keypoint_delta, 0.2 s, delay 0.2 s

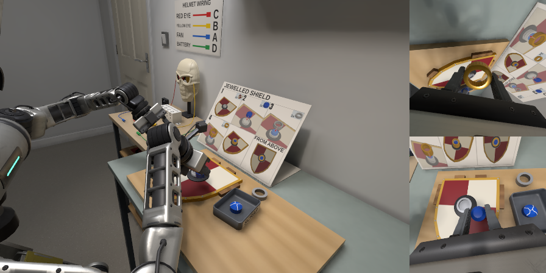R 1 375 557, 41 74 53, 80 -1 -60, 32. L -120 355 716, 66 74 -11, 67 -51 54, 57. Base. Camera 471, 1 43 90, 100 -3 0

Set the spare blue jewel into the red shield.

R497515554495500499483500516 L500500500493505494507495505 B500500500
